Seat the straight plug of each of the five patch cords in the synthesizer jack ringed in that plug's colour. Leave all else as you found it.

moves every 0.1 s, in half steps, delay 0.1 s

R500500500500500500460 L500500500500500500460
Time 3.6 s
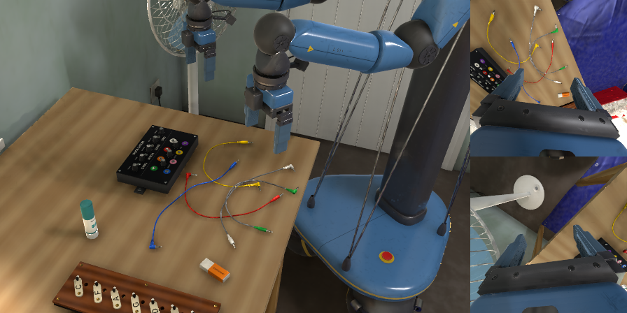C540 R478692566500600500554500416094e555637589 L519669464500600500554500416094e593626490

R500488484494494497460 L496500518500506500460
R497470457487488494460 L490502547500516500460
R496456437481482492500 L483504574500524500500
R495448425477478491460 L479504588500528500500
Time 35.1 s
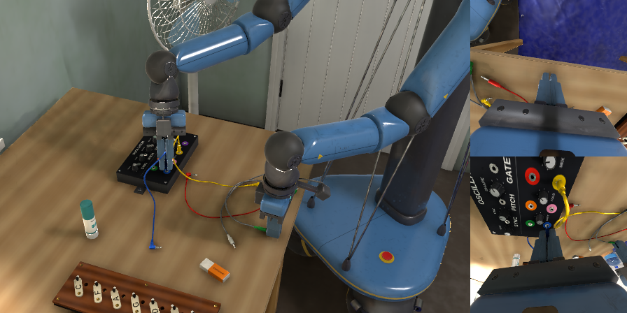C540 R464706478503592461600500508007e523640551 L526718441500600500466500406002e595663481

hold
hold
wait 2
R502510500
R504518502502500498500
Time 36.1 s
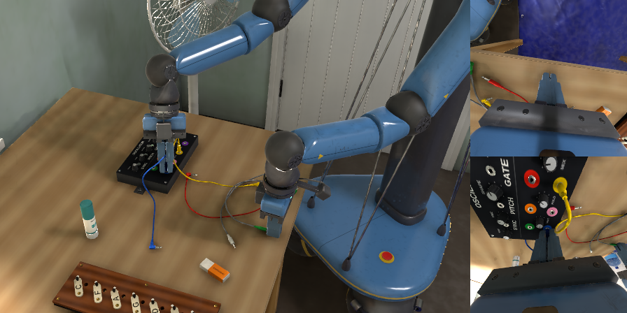C540 R464708478503592461600500508007e523639550 L526718441500600500466500406002e595663481

hold
R502508500
R502498498500500500500
R500494498
hold
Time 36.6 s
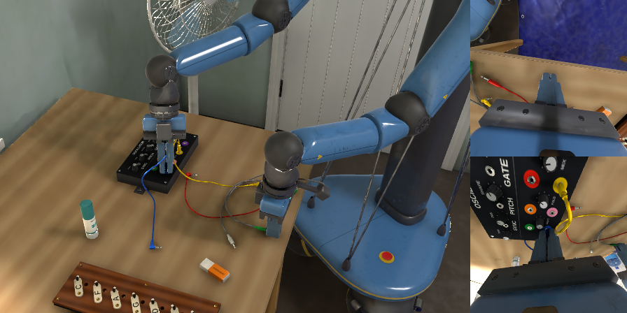C540 R464708478503592462600500508007e524640551 L526718441500600500466500406002e595663481

L502500500
hold
R500498500
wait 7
R500500500500500500510
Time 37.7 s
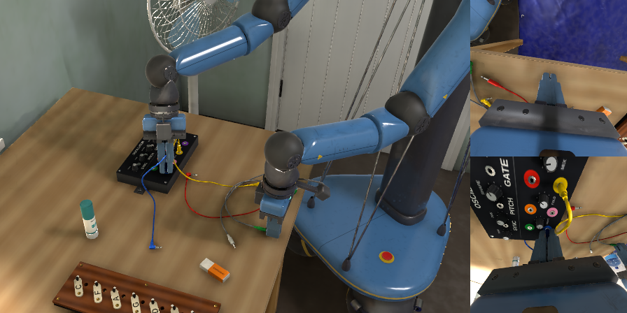C540 R464708478503592462600500508007e523640550 L526718441500600500466500406002e595663481

R500500500500500500506
hold
hold
hold
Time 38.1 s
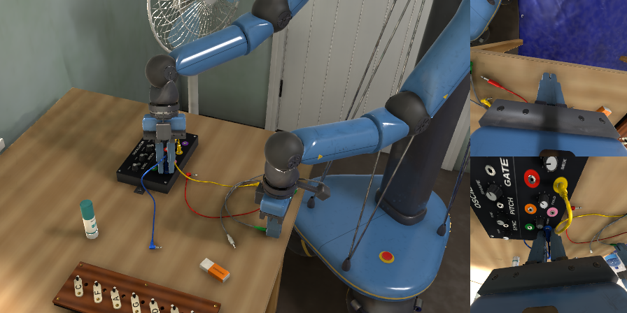C540 R464708478503592462600500508017e523640550 L526718441500600500466500406002e595663481

R502500500
hold
hold
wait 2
R499476506 L500486500
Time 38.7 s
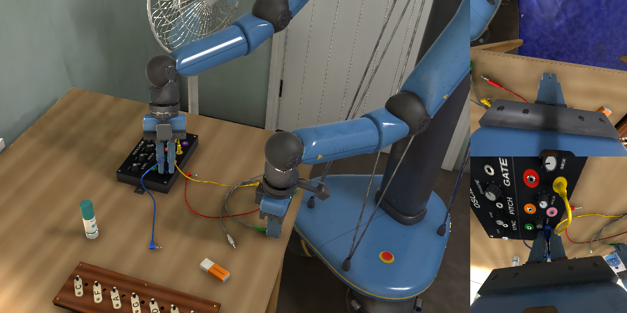C540 R464708478503592462600500508013e523640550 L526718441500600500466500406002e595663481

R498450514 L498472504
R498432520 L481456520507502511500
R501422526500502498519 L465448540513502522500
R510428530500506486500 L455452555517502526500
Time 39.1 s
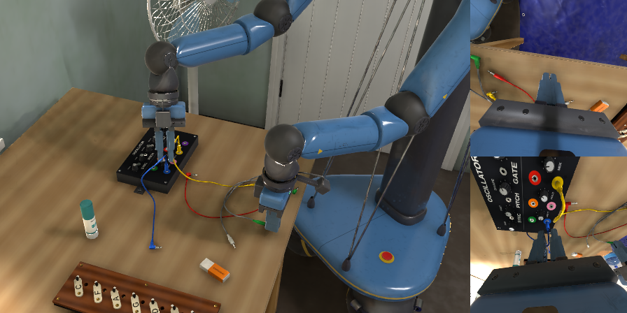C540 R463696481503592462600500508013e525645554 L523711444494600504466501406002e595663481

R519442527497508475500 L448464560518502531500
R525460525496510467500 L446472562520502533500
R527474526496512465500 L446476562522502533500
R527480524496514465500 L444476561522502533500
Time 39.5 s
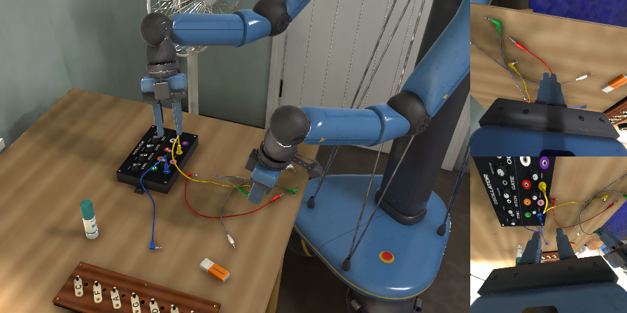C540 R468685487517589459598482501032e523645557 L512703458472594518463507407002e597665484

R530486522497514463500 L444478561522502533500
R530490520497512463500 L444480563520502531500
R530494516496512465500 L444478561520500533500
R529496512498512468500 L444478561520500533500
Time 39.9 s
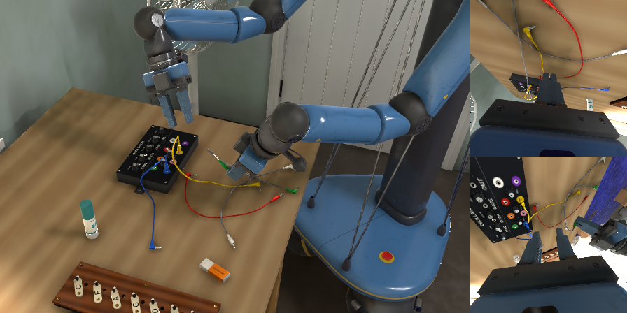C540 R474682492536581453590456492032e521645561 L499698472452581533460512409002e599667487

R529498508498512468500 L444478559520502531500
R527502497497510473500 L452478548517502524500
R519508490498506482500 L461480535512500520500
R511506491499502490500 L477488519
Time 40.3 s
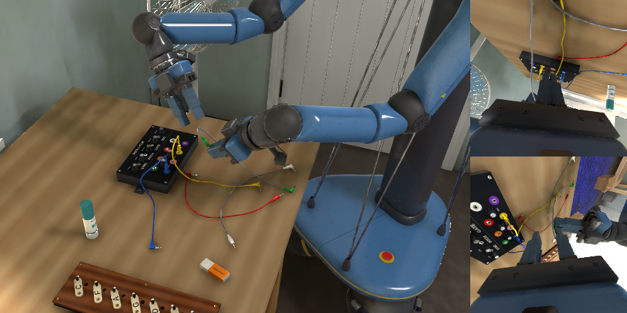C540 R480683492548571448577438486032e521646562 L488693483437565543456516412002e598667489

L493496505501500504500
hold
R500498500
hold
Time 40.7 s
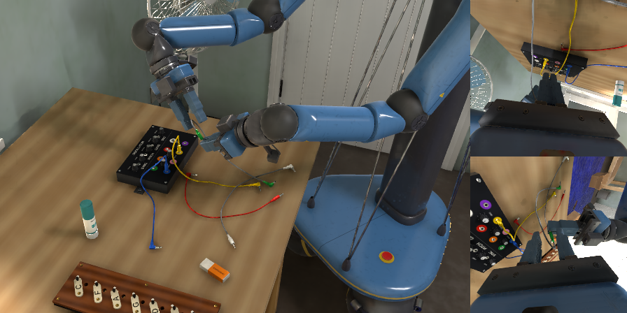C540 R481683492550569448575436486032e521646562 L486692485435562544456516412002e598667489

hold
hold
R504504484503500508500
R508510471506498515500
R510510467508496517500
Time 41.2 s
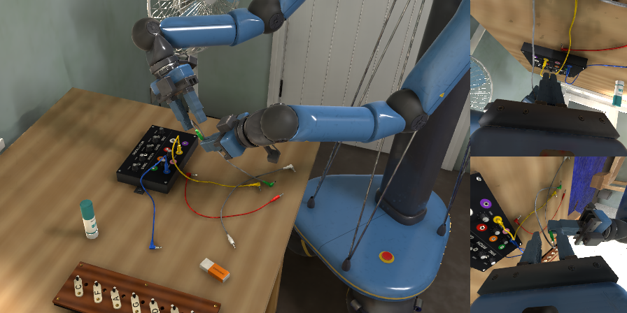C540 R481684489547572449578439485032e522646560 L486692485435562544456516412002e598667489

R508508469506498515500
R505508476504498513500
R504506484505498509500
R503502492
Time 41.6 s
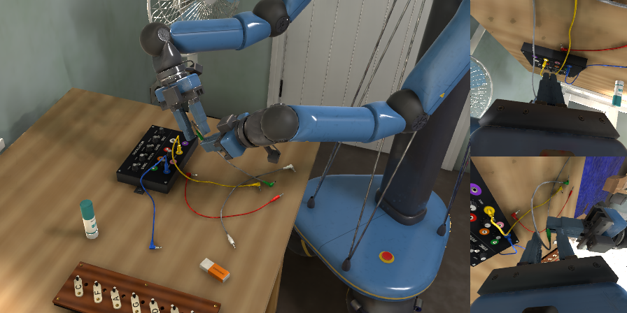C540 R483686483540579454584448485032e524645556 L486692485435562544456516412002e598667489

hold
hold
R500498500500500502468
hold
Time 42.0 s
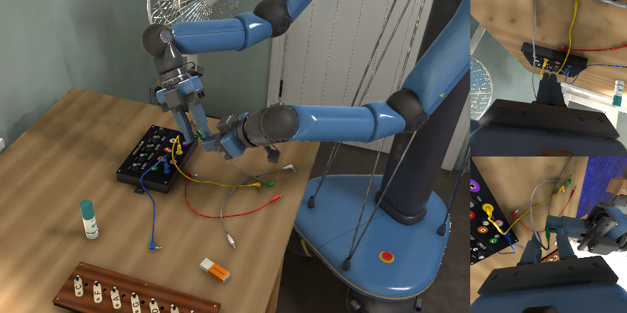C540 R483686483540580455585449484032e525646556 L486692485435562544456516412002e598667489

R500500500500500500500
hold
hold
hold
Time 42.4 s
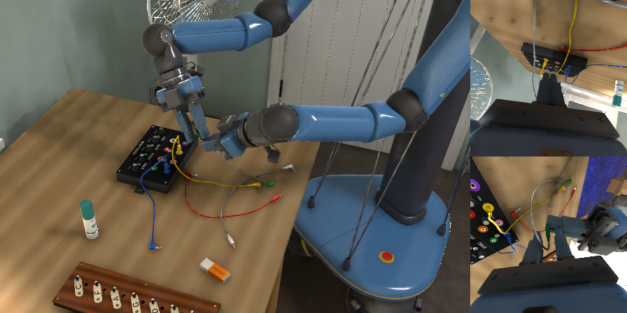C540 R483686483539580455585449484012e524646556 L486692485435562544456516412002e598667489

hold
hold
hold
hold
L500500500500500500522
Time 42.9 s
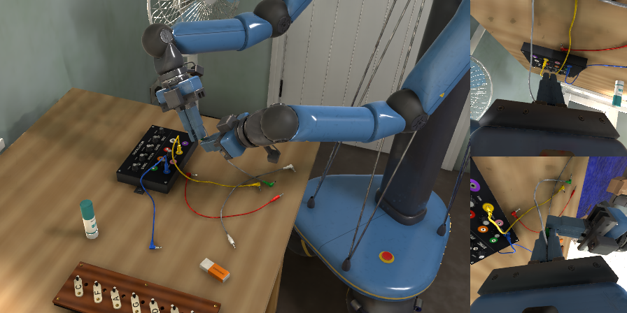C540 R483686483539580455585449484007e524646556 L486692485435562544456516412002e598667489

hold
hold
hold
hold
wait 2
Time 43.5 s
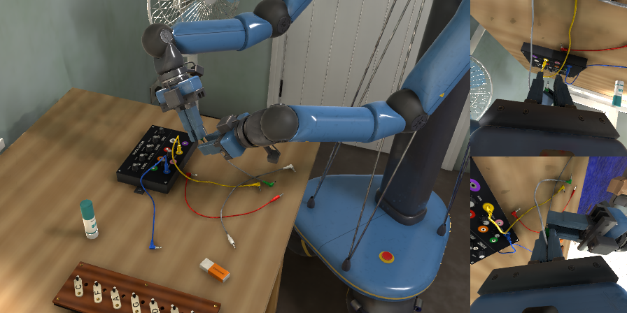C540 R483686483539580455585449484007e524646556 L486692485435562544456516412024e598667489

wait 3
R496494503 L513494496
R485490504500500502500 L524490485498502498500
R471492504503502510500 L530494468491508495500
R459496503505504523500 L530498453483514490500
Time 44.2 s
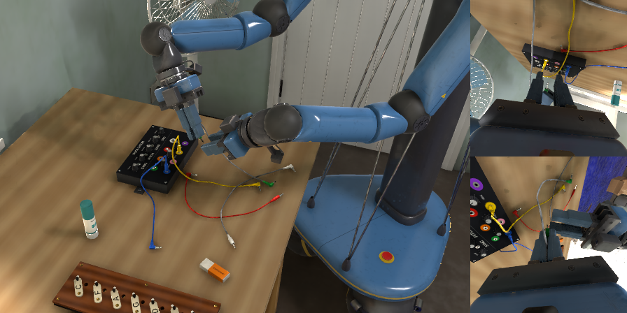C540 R481685483538581455585451484007e523644556 L490691482436563544455515412024e599667488

R454500498506504529500 L525504447477518487500
R454504494506504531500 L519510446476520485500
R456506495506506533500 L515512447474520485500
R456510495508506533500 L514512449474520485500
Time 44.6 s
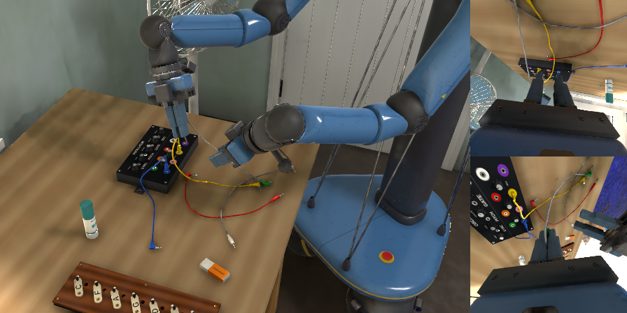C540 R471686483518589458593471479007e524644555 L495693471449576540444506417024e594663482

R452516494508506533500 L514514451474518483500
R450524494506504531500 L512516451474518485500
R453542492505504525500 L512516451474520485500
R459554493504504517500 L510516451474520485500
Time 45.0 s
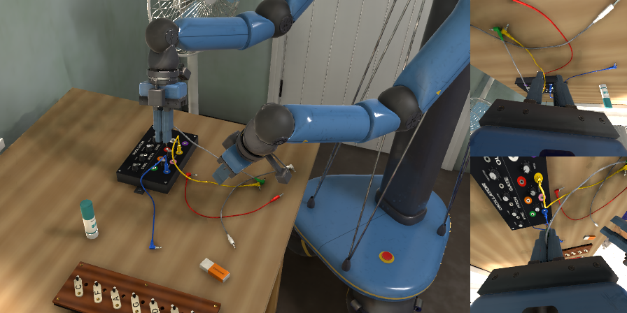C540 R460690482496593463597494475007e525643552 L497696460463588530432497427024e588657479

R472550497501502508500 L510516451474520485500
R488540500 L510518451474518485500
R498520502 L510520453474518485500
R500506500 L510520453474520485500
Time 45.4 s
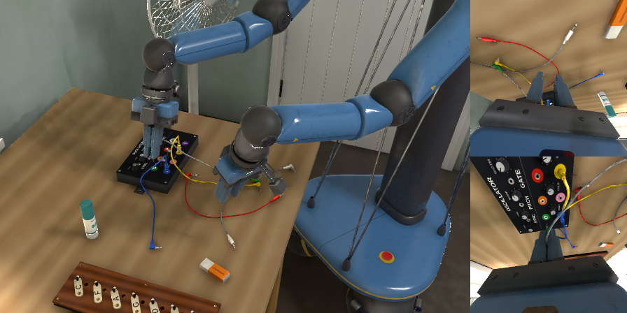C540 R455700481490593464596500473007e524641552 L499700448478596516421492439024e582652476

R500500500 L510522455476520485500
L507524457477518487500
L504526464479514489500
L505526474485510492500
